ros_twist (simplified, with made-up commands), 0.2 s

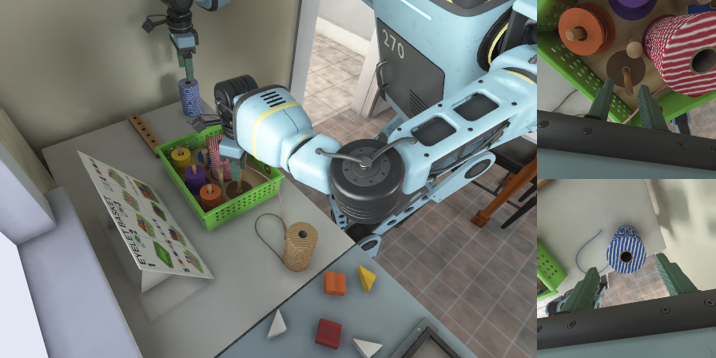R 585 -357 841, 1 0 -100, 19 -98 0, 77. L 497 41 782, 0 2 -100, -50 -86 -2, 34. Base. Camera 587 546 1327, -21 -63 -75, -97 25 6

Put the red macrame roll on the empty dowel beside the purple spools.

right_twist: {linear: {x: 0.000, y: 0.000, z: 0.000}, angular: {x: 0.00, y: 0.00, z: 0.00}}
right_gripper: {position: 0.077}
left_twist: {linear: {x: 0.004, y: 0.002, z: -0.065}, angular: {x: 0.00, y: 0.00, z: 0.00}}
left_gripper: {position: 0.034}
cmd_vel: {linear: {x: 0.000, y: 0.000}, angular: {z: 0.00}}
